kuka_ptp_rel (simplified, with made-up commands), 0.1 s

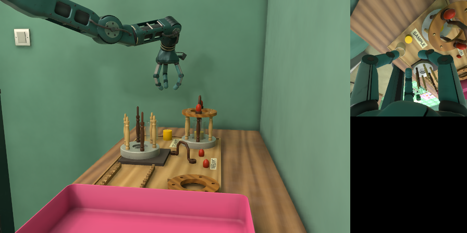R joints -57 63 39 35 -84 117, 360 550 238, 1 0 -100, 54 -84 1, 49, tips 0 -33 152, 29 16 153, -28 16 152. Torso joints 736. Base. Camera 849 -670 387, -34 92 -21, 94 35 1

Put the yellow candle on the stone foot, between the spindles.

PTP_REL {A1 0.00, A2 0.06, A3 -0.13, A4 0.00, A5 0.06, A6 -0.04}
GRIP(48.9)
SET_torso({t1 -10.1})
